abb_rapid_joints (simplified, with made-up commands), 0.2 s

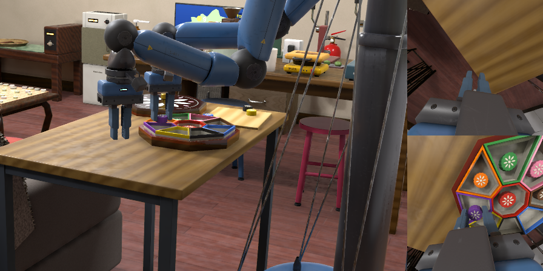R joints -54 37 52 0 -89 82, 415 239 70, 0 0 -100, -48 -88 0, 33. L joints 58 5 105 0 -110 -86, 280 540 100, 0 0 -100, -47 -88 0, 16. Torso joints 681. Base. Camera -706 1531 480, 58 -77 -26, -79 -61 5
T_ROB_R: MoveAbsJ [-53.7,37.0,51.6,-0.3,-88.5,82.1], v10, fine, tool0;
T_ROB_R: g_MoveTo 33.2;
T_ROB_L: MoveAbsJ [58.4,5.3,105.1,0.1,-110.4,-86.5], v10, fine, tool0;
T_ROB_L: g_MoveTo 16.2;
Set_torso [681.3];
Set_base [0.0,0.0,0.0];

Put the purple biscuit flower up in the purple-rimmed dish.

T_ROB_R: MoveAbsJ [-53.7,37.6,48.5,-0.3,-86.0,82.2], v80, fine, tool0;
T_ROB_R: g_MoveTo 32.0;
Set_base [0.1,-0.2,0.0];
